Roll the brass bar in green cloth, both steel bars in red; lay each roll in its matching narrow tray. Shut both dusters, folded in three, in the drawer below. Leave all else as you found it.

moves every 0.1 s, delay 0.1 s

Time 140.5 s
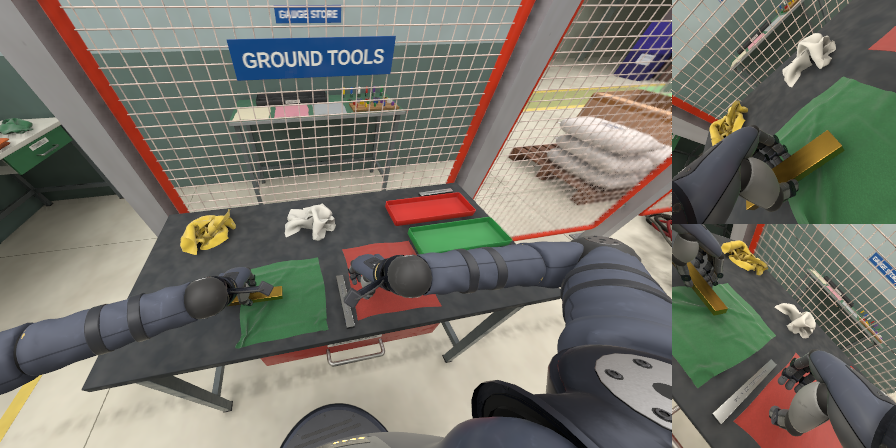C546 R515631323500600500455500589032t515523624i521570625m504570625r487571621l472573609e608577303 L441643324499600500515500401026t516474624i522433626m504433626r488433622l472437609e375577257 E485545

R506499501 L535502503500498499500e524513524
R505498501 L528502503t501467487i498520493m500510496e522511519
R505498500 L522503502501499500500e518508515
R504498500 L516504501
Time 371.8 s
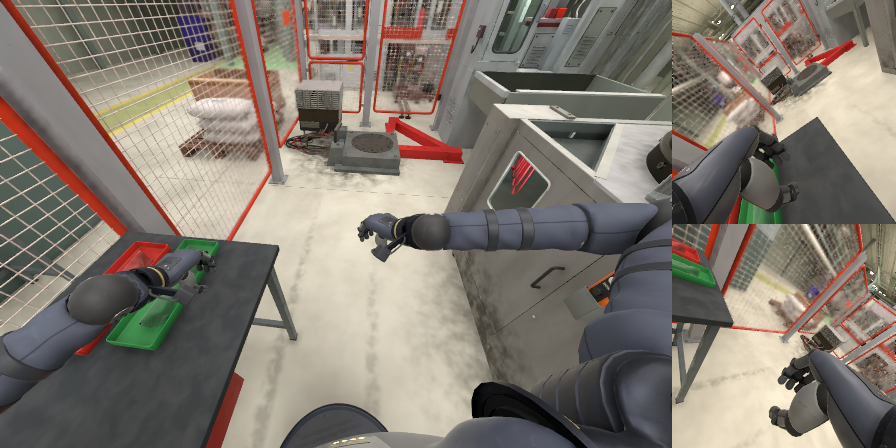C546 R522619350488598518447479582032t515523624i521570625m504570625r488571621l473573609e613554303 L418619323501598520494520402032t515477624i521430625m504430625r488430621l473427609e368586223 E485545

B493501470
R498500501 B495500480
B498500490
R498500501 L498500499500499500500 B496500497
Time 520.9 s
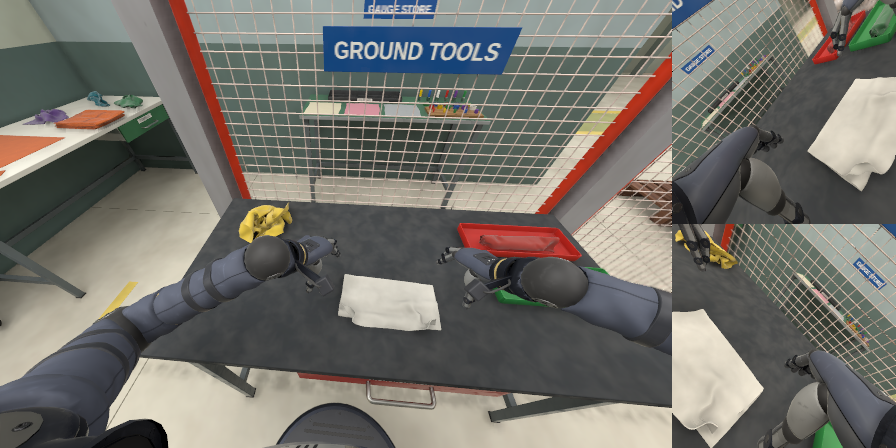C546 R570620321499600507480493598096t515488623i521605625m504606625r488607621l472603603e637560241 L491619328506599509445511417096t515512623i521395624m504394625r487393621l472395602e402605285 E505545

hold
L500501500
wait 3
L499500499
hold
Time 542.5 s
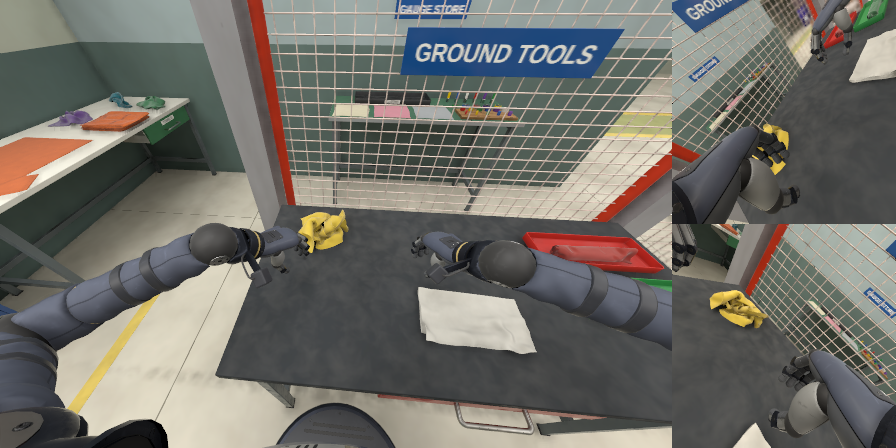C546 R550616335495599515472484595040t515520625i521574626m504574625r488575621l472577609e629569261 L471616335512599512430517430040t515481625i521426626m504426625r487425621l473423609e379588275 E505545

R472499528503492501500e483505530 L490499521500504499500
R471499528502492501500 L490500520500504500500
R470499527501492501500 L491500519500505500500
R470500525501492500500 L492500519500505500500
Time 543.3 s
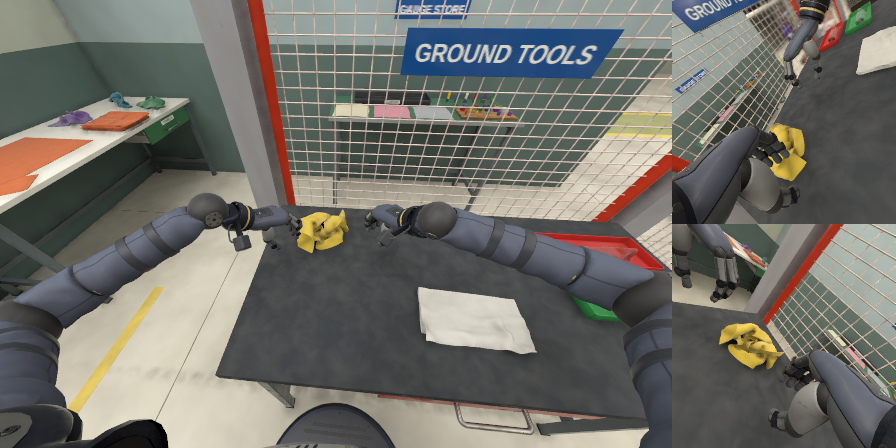C546 R525616356489598518452480585040t515520625i521574626m504574625r488575621l472577609e613573284 L464616351514598511422518440040t515481625i521426626m504426625r487425621l473423609e380585279 E505545

R490499507501498501500 L499499504
R497499501501499500500 L500499501
hold
hold
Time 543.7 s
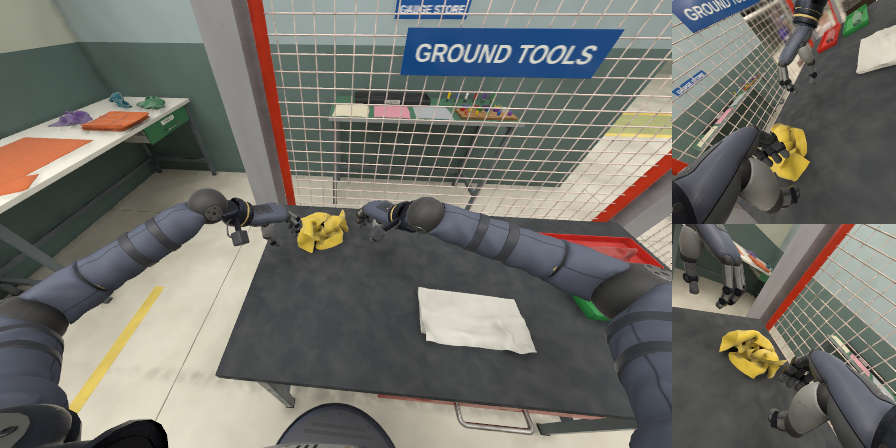C546 R521616359489598518450478584040t515520625i521574626m504574625r488575621l472577609e608574288 L463616353514598511421518442040t515481625i521426626m504426625r487425621l473423609e381585280 E505545

hold
hold
R501500500
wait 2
R501500500
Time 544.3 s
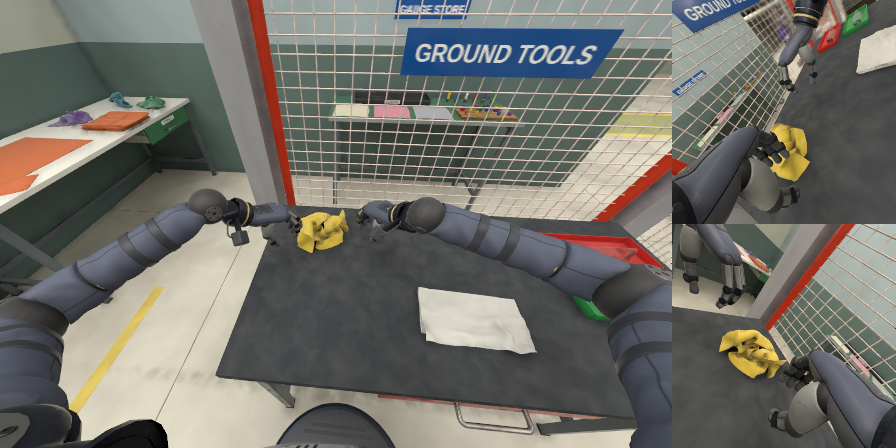C546 R522616359488598518450478584040t515520625i521574626m504574625r488575621l472577609e608574288 L463616353514598511421518441040t515481625i521426626m504426625r487425621l473423609e381585280 E505545

hold
hold
R497500505501497497500t501503500i500498500m500499500r500497500l500497500
R495500511503493494500t501510498i500494499m500497499e492492510
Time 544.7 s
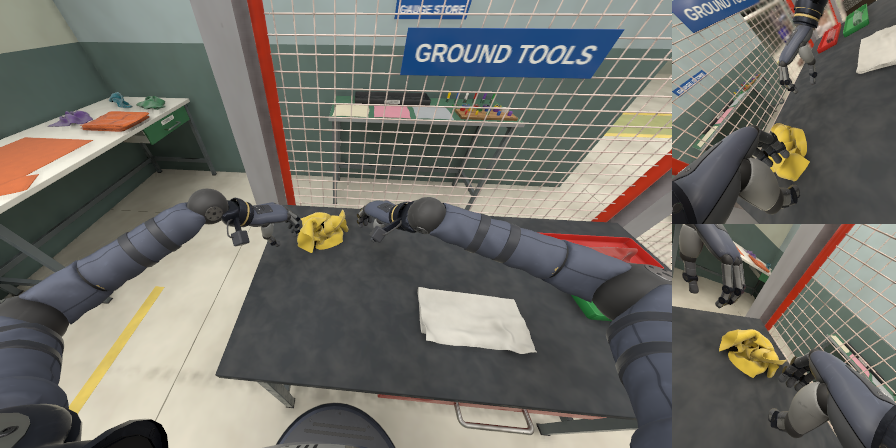C546 R521616360490598519448479583039t515520625i521574626m504574625r488574621l472576609e608574288 L463616353514598511421518441040t515481625i521426626m504426625r487425621l473423609e380585280 E505545

R492501515505490492500t500504500i500498500m500499500e489489513
R491502517506488490500t501510498i500494499m500497499
R491502518506488489500t500496501i500501501m500499501
R491502518506488490500i500501500
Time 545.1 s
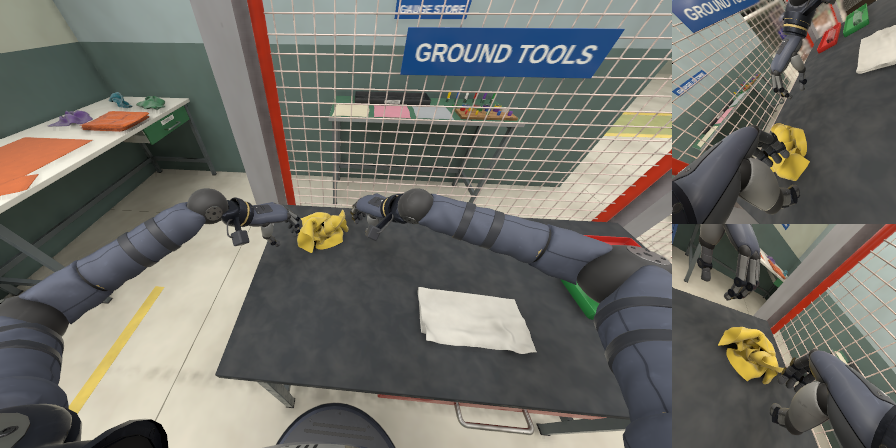C546 R518617368501597526432482571027t516528623i521569625m504571625r488572621l472574609e602569294 L463616353514598511421518441040t515481625i521426626m504426625r487425621l473423609e381585280 E505545

R491503518506488490500
R492504517506488490500
R491503517507488490500
R490504517508487491500
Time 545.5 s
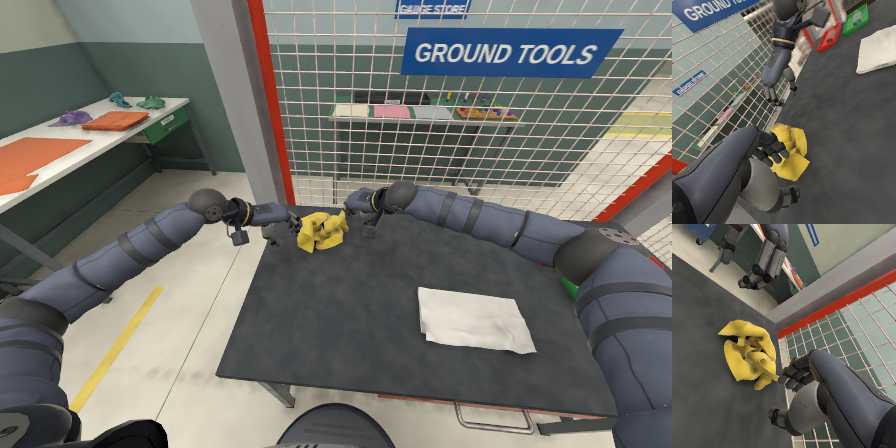C546 R515618376509593536417487555034t515522625i521571625m504571626r488572621l472574609e594566300 L463616353514598511421518441040t515481625i521426626m504426625r487425621l473423609e381585280 E505545

R490504517508487492500
R491505516509488493500
R491506516510488493500
R491507516509487493500
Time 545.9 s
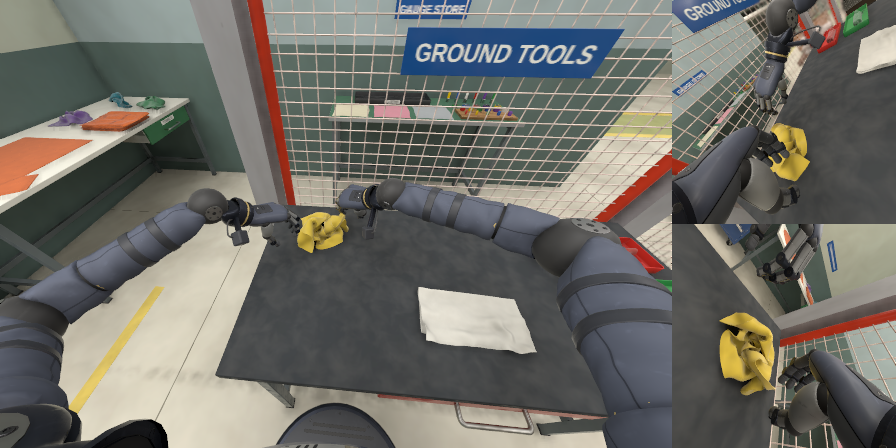C546 R510620384512586550407492536034t515522625i521571625m504571626r488572621l472574609e588566303 L463616353514598511421518441040t515481625i521426626m504426625r487425621l473423609e381585280 E505545

R492507516509487494500
R492508515509488494500
R493510513508489495500
R495511513507490497500
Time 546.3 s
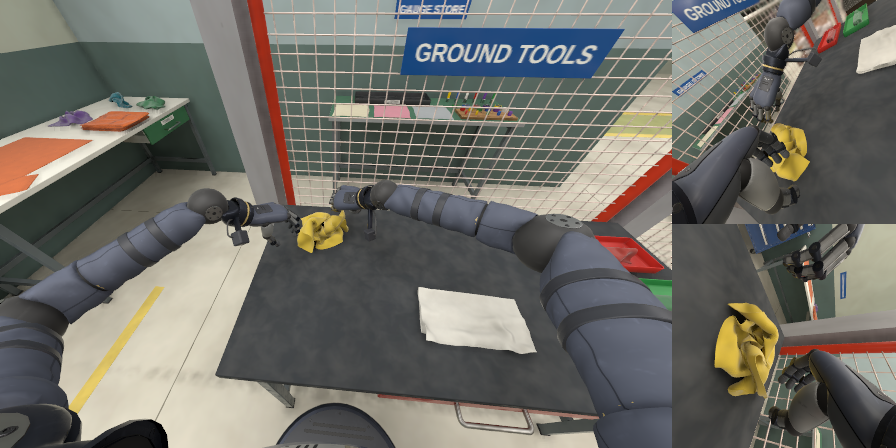C546 R507624391509577563402497517034t515522625i521571625m504571626r488572621l472574609e581566305 L463616353514598511421518441040t515481625i521426626m504426625r487425621l473423609e381585280 E505545

R497513512506491498500
R497514511505492498500
R498512510504494499500
R499510507503496499500e492511499
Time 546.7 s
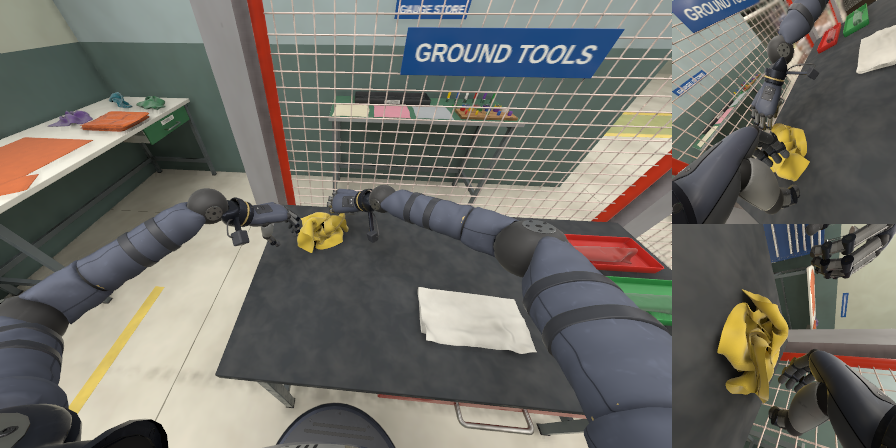C546 R505629397503572569400499505034t515522625i521571625m504571626r488572621l472574609e576572306 L463616353514598511421518441040t515481625i521426626m504426625r487425621l473423609e381585280 E505545

R500505503502497499500e496504500
hold
hold
hold
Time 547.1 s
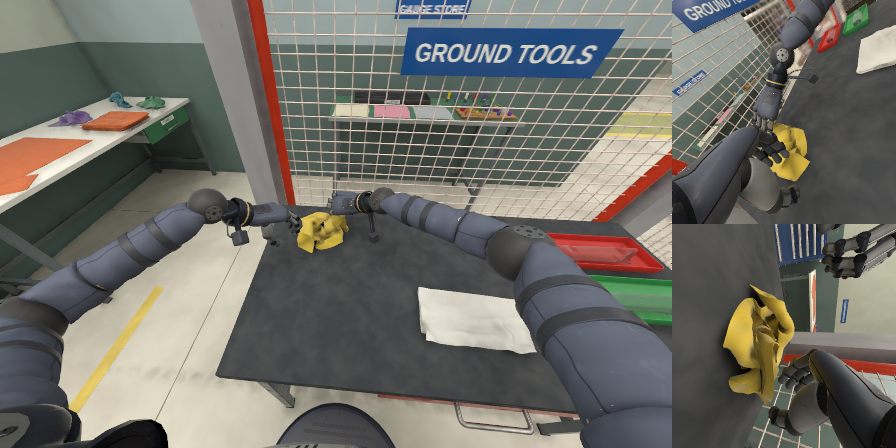C546 R505631398501571570400499503034t515522625i521571625m504571626r488572621l472574609e575573306 L463616353514598511421518441040t515481625i521426626m504426625r487425621l473423609e381585280 E505545

hold
R500503503501501500500
R500506507
R500509508501501500500
R501510509502501500500
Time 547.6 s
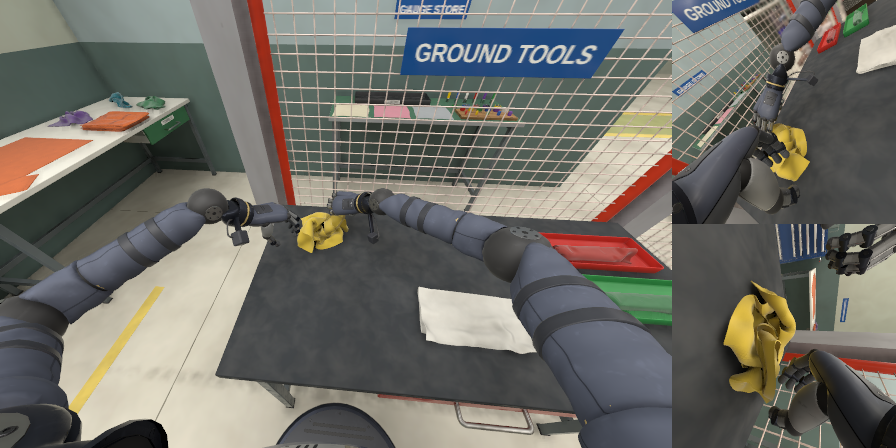C546 R505632400502570571400499504034t515522625i521571625m504571626r488572621l472574609e572575306 L463616353514598511421518441040t515481625i521426626m504426625r487425621l473423609e381585280 E505545

R500509508502501500500
R500508507502501500500
R500507507
R501507506501501500500
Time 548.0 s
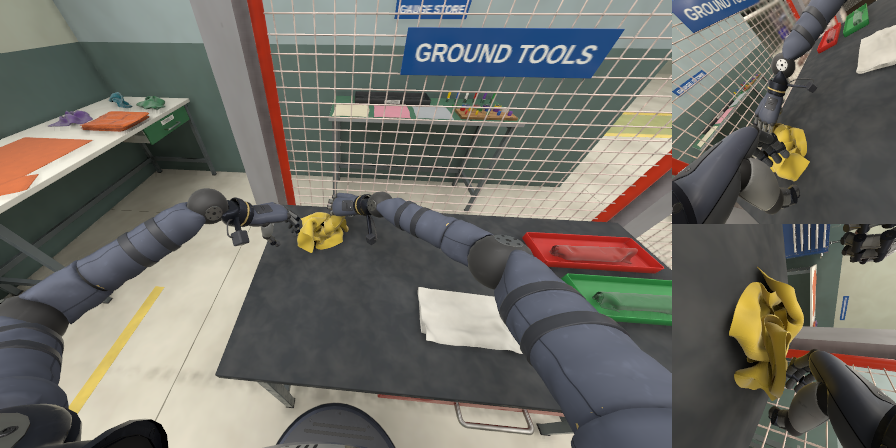C546 R505636403503569573400499505034t515522625i521571625m504571626r488572621l472574609e569579305 L463616353514598511421518441040t515481625i521426626m504426625r487425621l473423609e381585280 E505545

R501507506501501500500
R500505505
R500505503
R500503502501500500500
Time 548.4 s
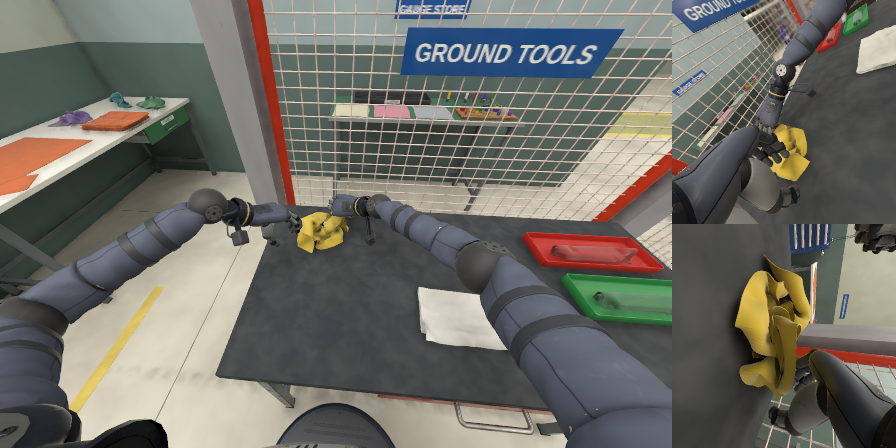C546 R505639406504568573400499506034t515522625i521571625m504571626r488572621l472574609e563583304 L463616353514598511421518441040t515481625i521426626m504426625r487425621l473423609e381585280 E505545

hold
hold
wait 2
Rt500506500i500496500m500494500r500495500l500495500
hold
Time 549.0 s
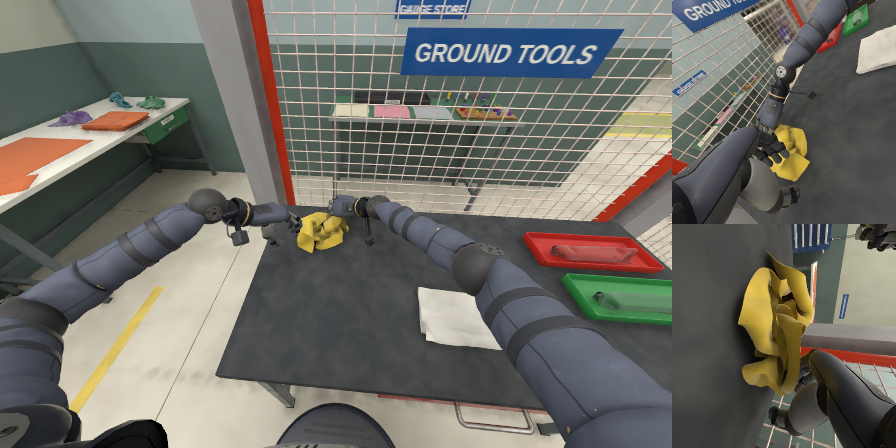C546 R505640406504567574400499506034t515522625i521571625m504571626r488572621l472574609e563583304 L463616353514598511421518441040t515481625i521426626m504426625r487425621l473423609e381585280 E505545

Ri500496500m500494500r500495500l500495500
Rt500505500i500495500m500494500r500495500l500495500
Rt500505500m500494500r500495500l500495500
Ri500495500m500494499r500495500l500495500
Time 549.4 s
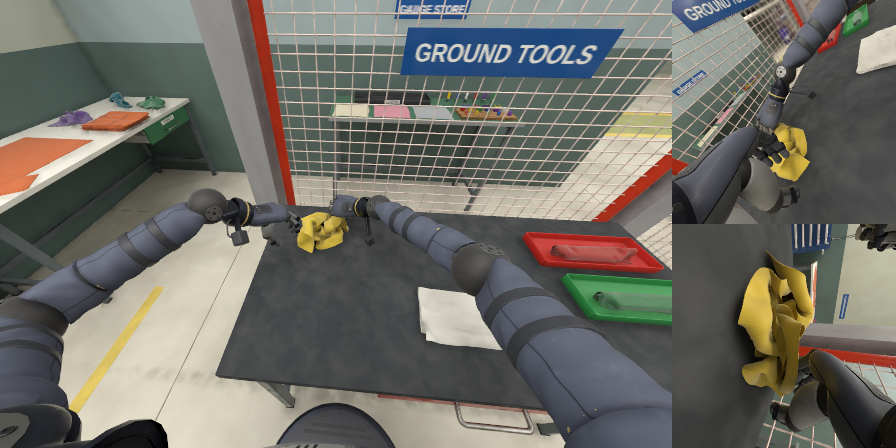C546 R505640406504567574400499506020t515529625i521566625m504563626r488565621l472567609e563583304 L463616353514598511421518441040t515481625i521426626m504426625r487425621l473423609e381585280 E505545

Rt499505500i500495500m500494499r500495500l500495500
Rt499505500i500495500m500494500r500495500l500495500
Rt500505500i500495500m500495500r500495500l500495500
Rt500505500i500495500m500495500r500495500l500495500
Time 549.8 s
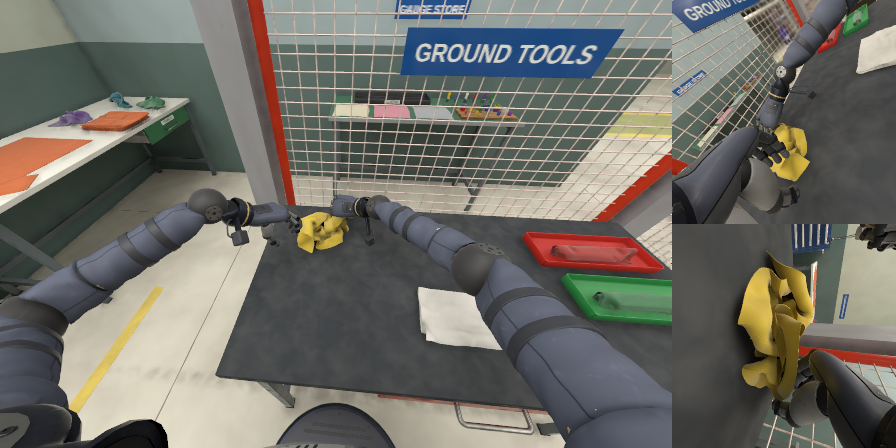C546 R505640406504567574400499506008t515535625i521560625m504556625r488559622l472561609e563583304 L463616353514598511421518441040t515481625i521426626m504426625r487425621l473423609e381585280 E505545

Rt500505500i500495500m500494500r500495500l500495500
Rt500505500i500495500m500495500r500495500l500495500
Rt500506500i500494500m500495500r500495500l500495500
Rt500508499i500493499m500495499r500495500l500495500
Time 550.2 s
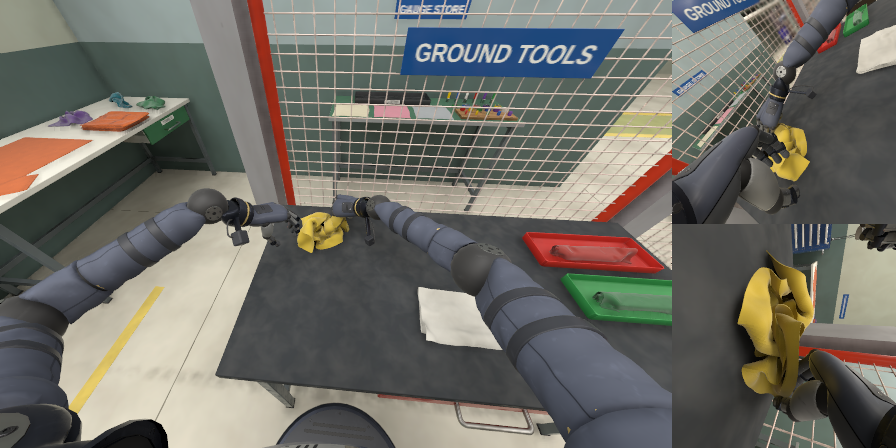C546 R505640406504567574400499506000t515538625i521556626m504551626r488553622l472555609e563583304 L463616353514598511421518441040t515481625i521426626m504426625r487425621l473423609e381585280 E505545

Rt500505499i500492498r500495500l500495500
Rt501511497
Rt502524491i499487495m501491495
Rt504536483i498481492m502487493
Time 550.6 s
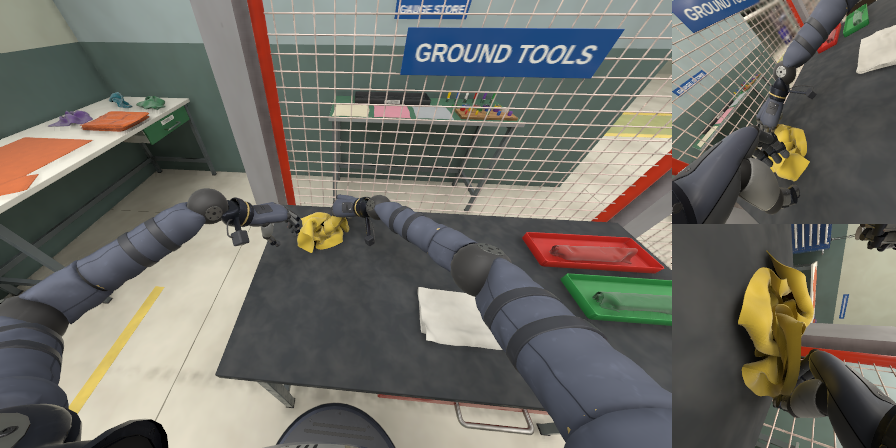C546 R505640406504567574400499506000t515538626i522553626m503551627r488548622l472550609e563583304 L463616353514598511421518441040t515481625i521426626m504426625r487425621l473423609e381585280 E505545

Rt505539479i497479490m502486492
Rt506535481m501492495
hold
hold
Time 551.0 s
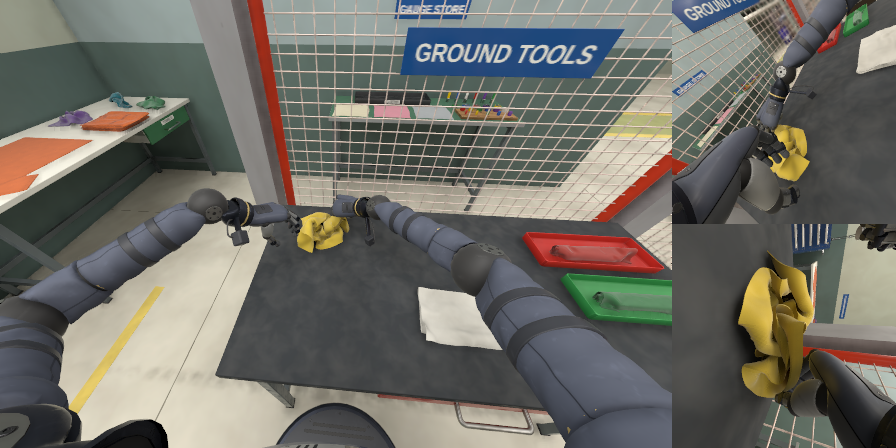C546 R505640406504567574400499506000t515545624i522553626m504545624r488547622l472549609e563583304 L463616353514598511421518441040t515481625i521426626m504426625r487425621l473423609e381585280 E505545

hold
Rt505532482
hold
R500498499
R500496499
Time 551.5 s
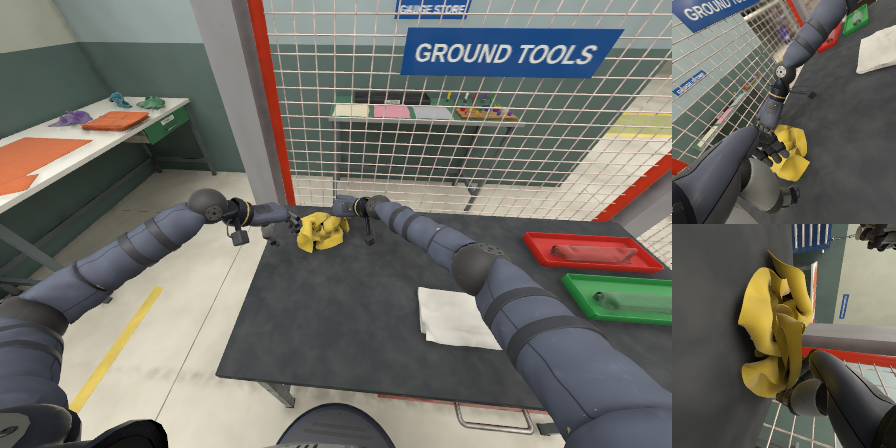C546 R505639406504567574400499506000t514547624i522554627m503545624r488547622l472549609e563583304 L463616353514598511421518441040t515481625i521426626m504426625r487425621l473423609e381585280 E505545

R500494498499501500500
R500492497
R500490496498501500500
R500489495497502501500
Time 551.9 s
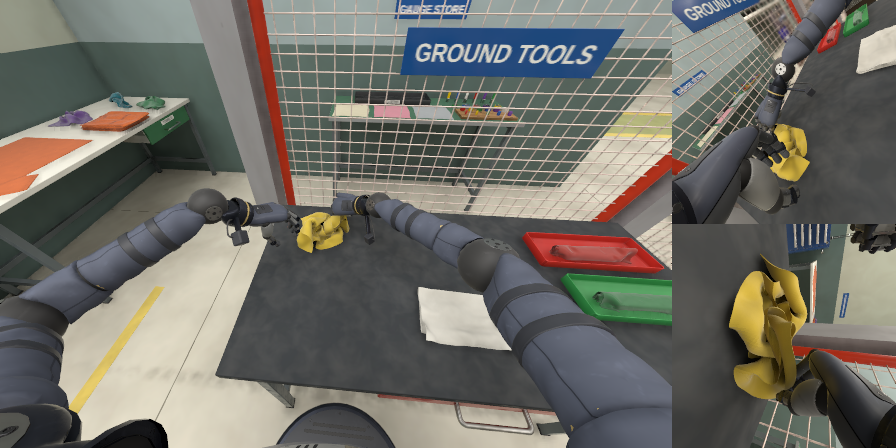C546 R505636405505569572400499507000t514547624i522554627m503545624r488547622l472549609e566579305 L463616353514598511421518441040t515481625i521426626m504426625r487425621l473423609e381585280 E505545

R500487495497503502500
R500487494497504502500e510481504
R500485494496504502500e509477505
R500484493496504502500e509479504
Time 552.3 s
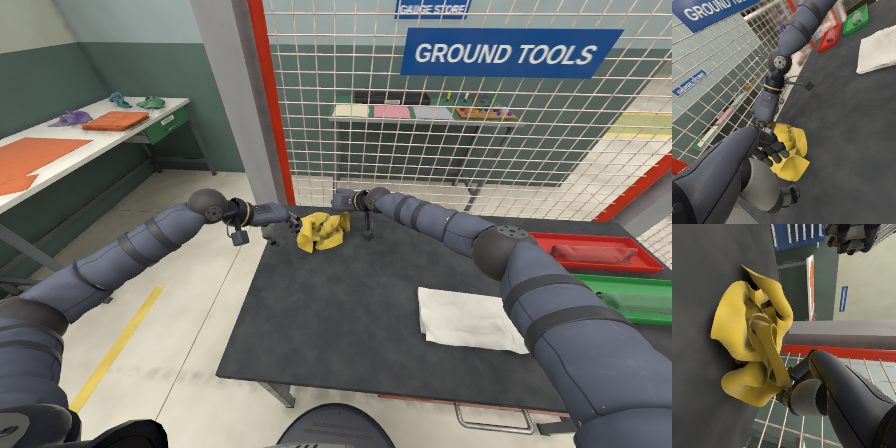C546 R505630402507572569401497513000t514547624i522554627m503545624r488547622l472549609e571571307 L463616353514598511421518441040t515481625i521426626m504426625r487425621l473423609e381585280 E505545

R500487493497503502500
R500490495498503501500
R500495497
hold
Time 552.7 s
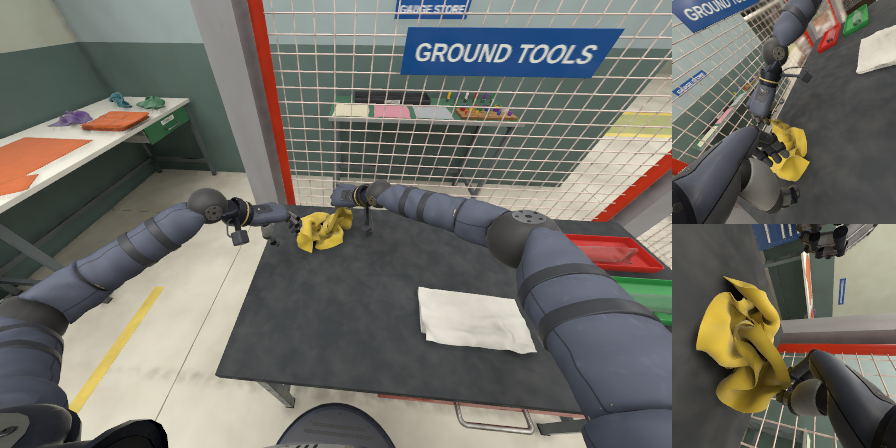C546 R505626400508574566402496517000t514547624i522554627m503545624r488547622l472549609e573566308 L463616353514598511421518441040t515481625i521426626m504426625r487425621l473423609e381585280 E505545

R500500500
hold
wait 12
R500497500e500496500 L500497500e499495500
R500491500e500491500 L500491500e499490500
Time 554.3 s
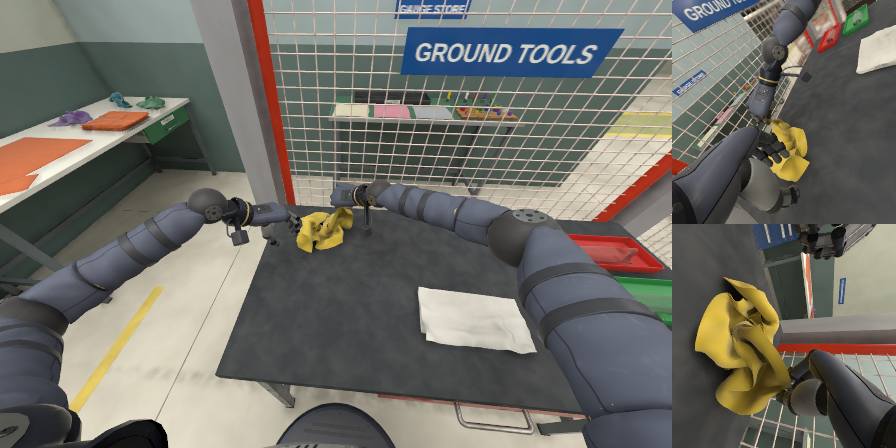C546 R505626400508575566402496517000t514547624i522554627m503545624r488547622l472549609e573566308 L463616353514598511421518441040t515481625i521426626m504426625r487425621l473423609e381585280 E505545

R500484500e500485500 L500484499e500485500
R500478499e501480500 L500479499e500481500
R500475499e502477500 L500475499e500478501
R500478499e501479500 L500477500e500479501
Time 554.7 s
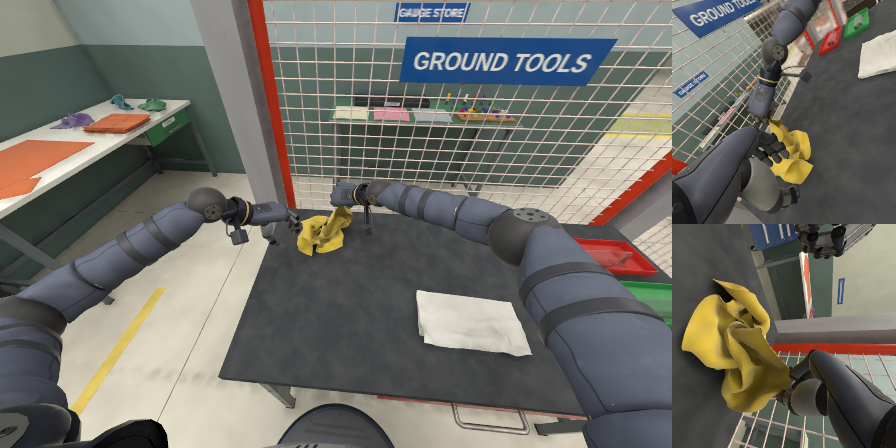C546 R505624400508575566402496517000t514547624i522554627m503545624r488547622l472549609e574563308 L463615353514598511421518441040t515481625i521426626m504426625r487425621l473423609e380583280 E505545

R501481500e501481500 L500481500e500481500
R500481500e501481500 L500482500e501482500
R500480500e500481500 L500481500e501481500
R500480500e500480500 L501480500e500480500
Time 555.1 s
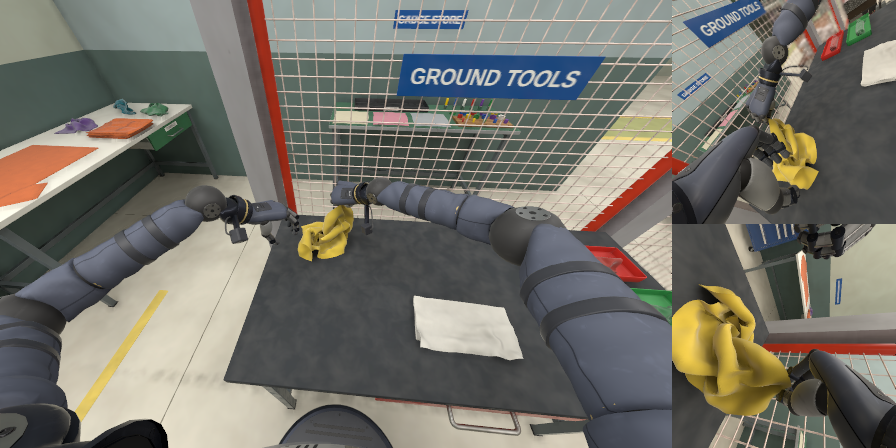C546 R505624400508575566402496517000t514547624i522554627m503545624r488547622l472549609e574563308 L463614353514598511421518441040t515481625i521426626m504426625r487425621l473423609e380583280 E505545

R501481500e500481500 L501481500e500480500
R500480500e500480500 L500480500e500480500
R500481500e500480500 L500480500e500480500
R500481499e500481500 L500481499e500481500
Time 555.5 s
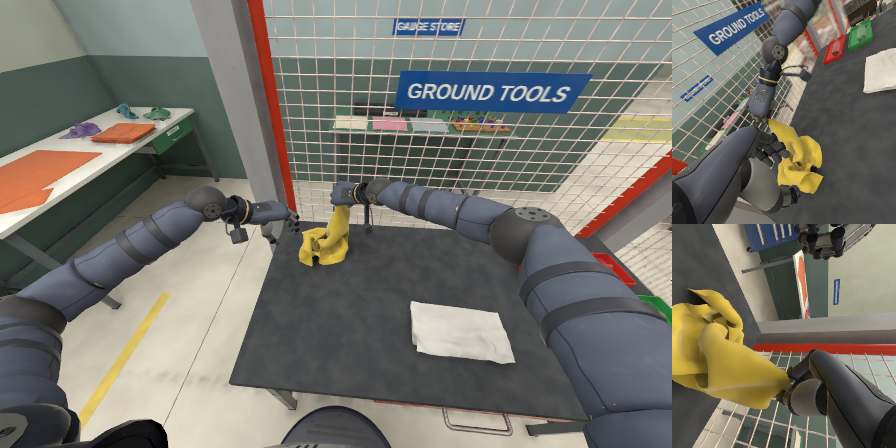C546 R505624400508575566402496517000t514547624i522554627m503545624r488547622l472549609e574564308 L463614353514598511421518441040t515481625i521426626m504426625r487425621l473423609e380584280 E505545

R500483499e500482500 L500483499e500482499
R500487500e498485500 L500488500e500483499
L500494500
hold
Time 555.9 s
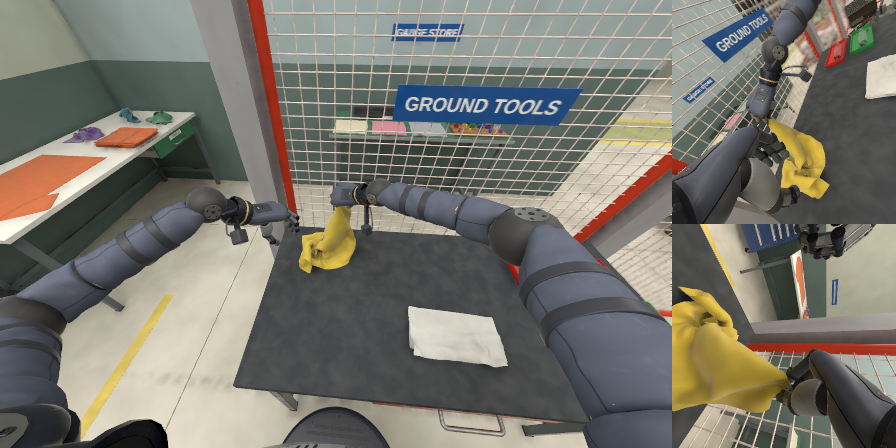C546 R505626400508574566402496517000t514547624i522554627m503545624r488547622l472549609e573565308 L463616353514598511421518442040t515481625i521426626m504426625r487425621l473423609e380584280 E505545

hold
hold
hold
hold
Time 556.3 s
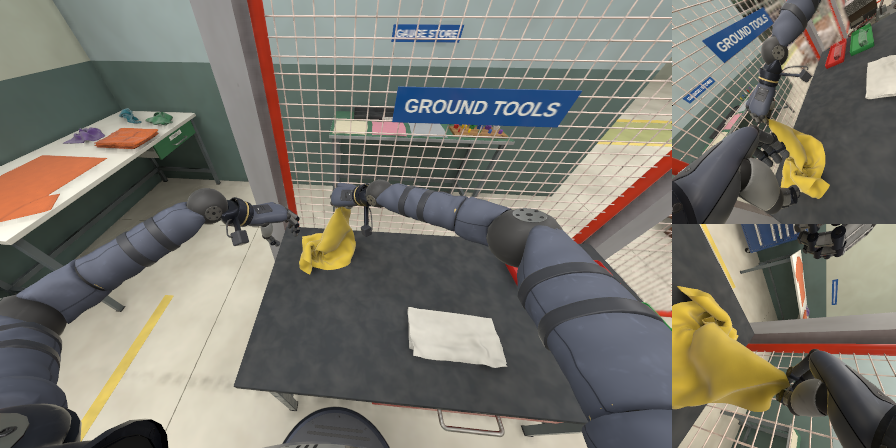C546 R505626400508575566402496517000t514547624i522554627m503545624r488547622l472549609e573565308 L463616353514598511421518441040t515481625i521426626m504426625r487425621l473423609e380584280 E505545

hold
R501490494499502504500
R502480489497504507500
R503472485496505509500
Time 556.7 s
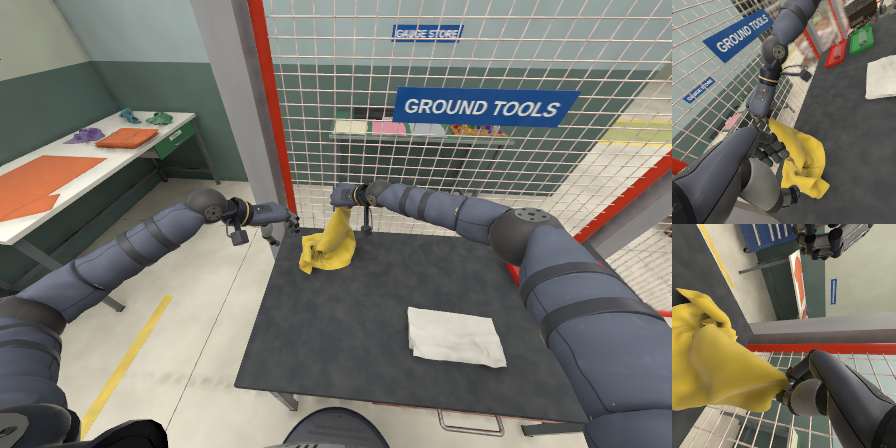C546 R505624399507575566402494518000t514547624i522554627m503545624r488547622l472549609e575564307 L463616353514598511421518441040t515481625i521426626m504426625r487425621l473423609e380584280 E505545

R503468481495506511500
R503467480495507511500
R502467480495507511500
R502468480496506512500
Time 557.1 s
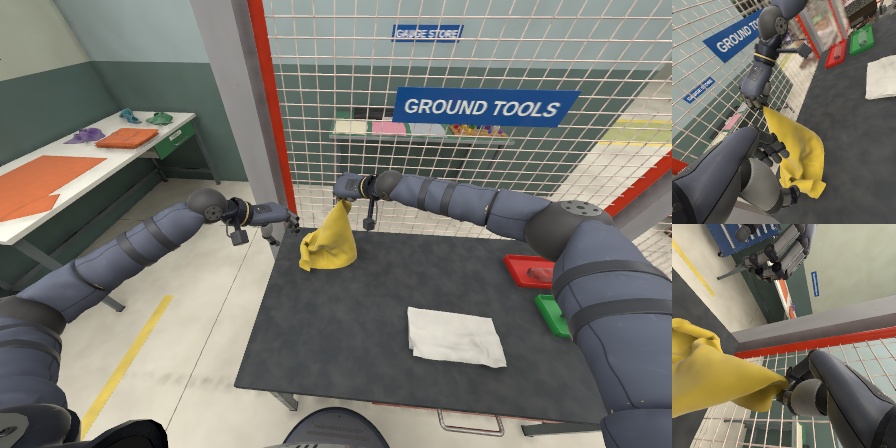C546 R506611391501580560406481528000t514547623i522554626m503545624r488547622l472549609e586559305 L463616353514598511421518441040t515481625i521426626m504426625r487425621l473423609e380584280 E505545

R503468480496506512500
R503468479496506512500e521497489
R502468479496505513500
R503469479497505513500 L501500500
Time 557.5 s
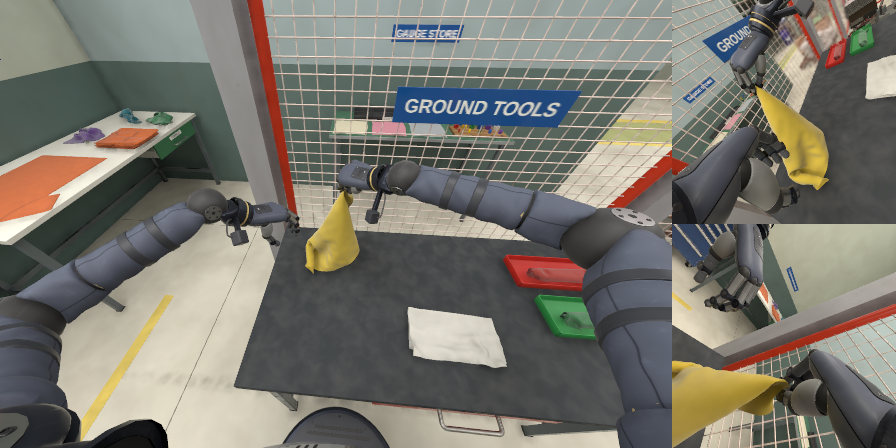C546 R507597382492583555414466538000t514547623i522553626m503545624r488547622l472549609e596558300 L463616353514598511421518441040t515481625i521426626m504426625r487425621l473423609e380584280 E505545

R503471478497506512500
R501470477497505512500 L500500500
R500470477498504513500
R500471477499504513500
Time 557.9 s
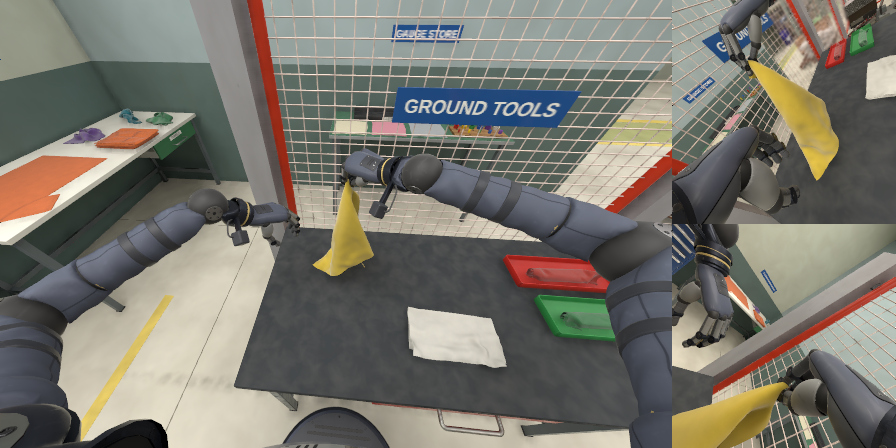C546 R507583372480583553425452547000t514547623i522553626m503545624r488547622l472549609e604560295 L463616353514598511421518441040t515481625i521426626m504426625r487425621l473423609e380584280 E505545

R501471476499504512500
R501471476499504512500
R501472476500504513500
R501472476500504513500
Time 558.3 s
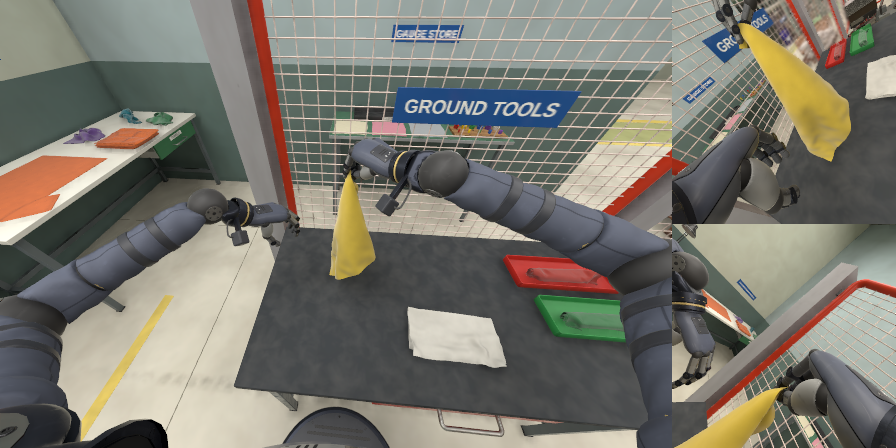C546 R507570361468578553439440552000t514547623i522553626m503545624r488547622l472549609e609564290 L463616353514598511421518441040t515481625i521426626m504426625r487425621l473423609e380584280 E505545

R501472477500504512500e507504493
R501477481501503510500
R501483486501502508500
R500491492
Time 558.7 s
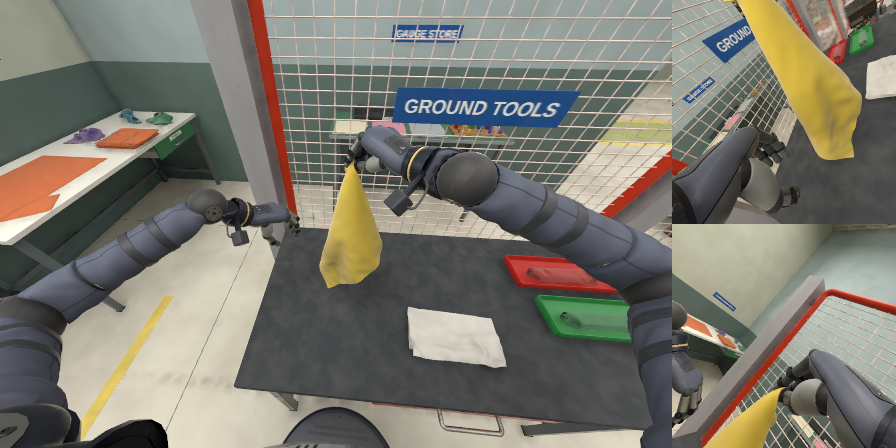C546 R508558352457571556454430554000t514547623i522553626m503545624r488547622l472549609e612567287 L463616353514598511421518441040t515481625i521426626m504426625r487425621l473423609e380584280 E505545

hold
hold
hold
hold
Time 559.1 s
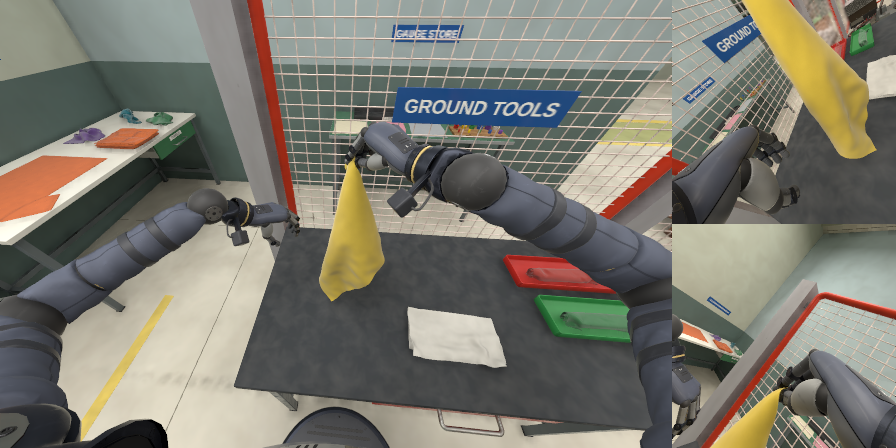C546 R508555350455569557457428554000t514548623i522553626m503545624r488547622l472549609e612568286 L463616353514598511421518441040t515481625i521426626m504426625r487425621l473423609e380584280 E505545

hold
hold
hold
hold
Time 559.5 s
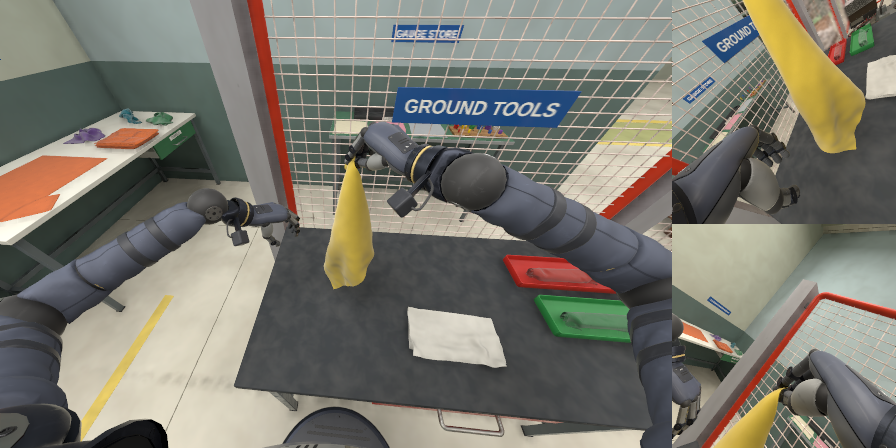C546 R508555350455569557457428554000t514548623i522553626m503545624r488547622l472549609e612568286 L463616353514598511421518441040t515481625i521426626m504426625r487425621l473423609e380584280 E505545

hold
hold
hold
hold
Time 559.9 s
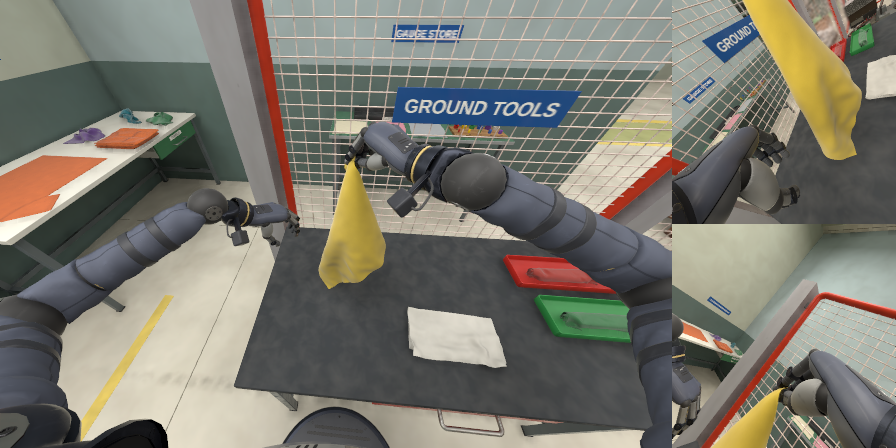C546 R508555350455569557457428554000t514548623i522553626m503545624r488547622l472549609e612568286 L463616353514598511421518441040t515481625i521426626m504426625r487425621l473423609e380584280 E505545

hold
hold
hold
hold
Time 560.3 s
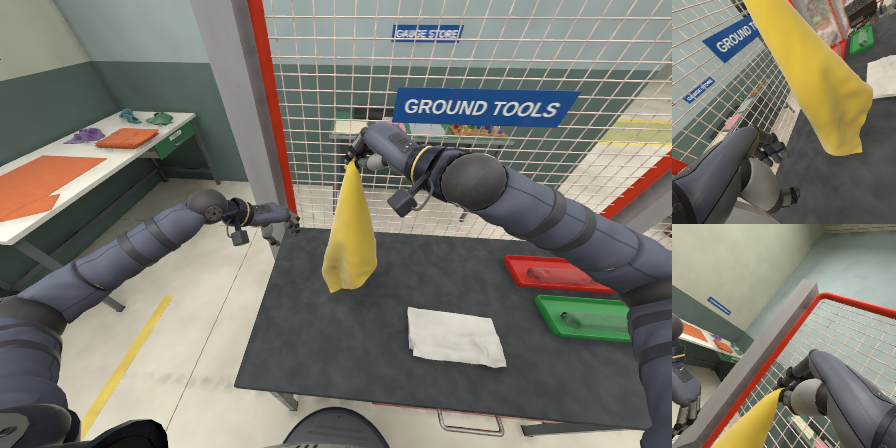C546 R508555350455569557457428554000t514548623i522553626m503545624r488547622l472549609e612568286 L463616353514598511421518441040t515481625i521426626m504426625r487425621l473423609e380584280 E505545

hold
hold
hold
hold
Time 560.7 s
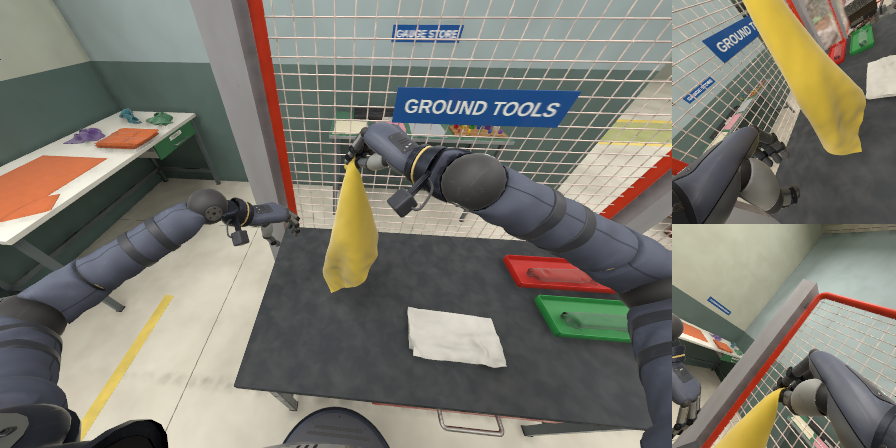C546 R508555350455569557457428554000t514548623i522553626m503545624r488547622l472549609e612568286 L463616353514598511421518441040t515481625i521426626m504426625r487425621l473423609e380584280 E505545

hold
hold
hold
hold
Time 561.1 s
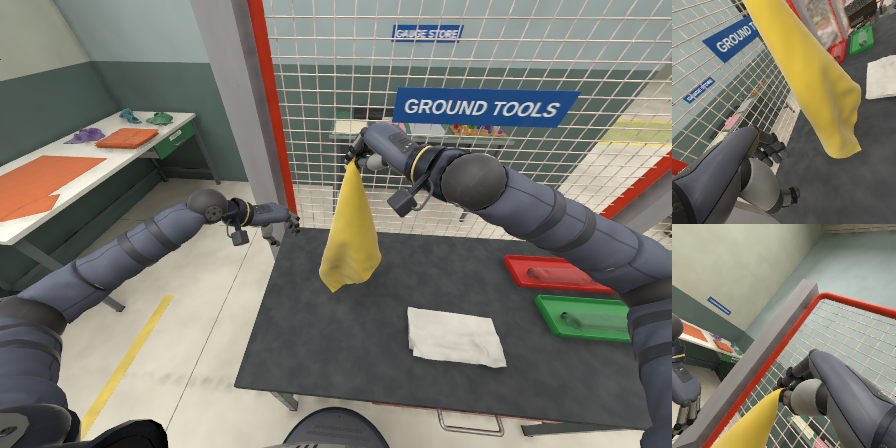C546 R508555350455569557457428554000t514548623i522553626m503545624r488547622l472549609e612568286 L463616353514598511421518441040t515481625i521426626m504426625r487425621l473423609e380584280 E505545

hold
hold
hold
hold
